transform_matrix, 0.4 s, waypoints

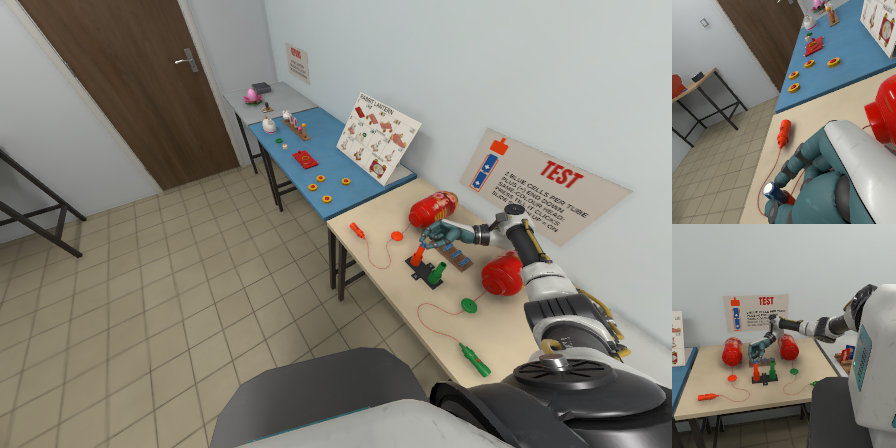R 424 -392 117, -19 90 -38, 98 20 -3, 5, tips 15 33 124, 16 60 125, 7 44 66, -10 41 59, -22 41 53. Base. Camera 75 -23 691, 64 -14 -76, -21 -98 0
matrix: -0.047 0.980 -0.193 0.424 0.379 0.196 0.905 -0.392 0.924 -0.031 -0.380 0.117; gripper: 0.005; thumb: 0.015 0.033 0.124; index: 0.016 0.060 0.125; middle: 0.007 0.044 0.066; ring: -0.010 0.041 0.059; little: -0.022 0.041 0.053
base: 0.000 0.000 0.000

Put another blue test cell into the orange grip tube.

matrix: -0.049 0.980 -0.193 0.426 0.393 0.196 0.898 -0.400 0.918 -0.032 -0.394 0.127; gripper: 0.010; thumb: 0.015 0.029 0.124; index: 0.015 0.065 0.125; middle: 0.007 0.042 0.070; ring: -0.010 0.041 0.062; little: -0.022 0.040 0.055
base: 0.000 0.000 0.001
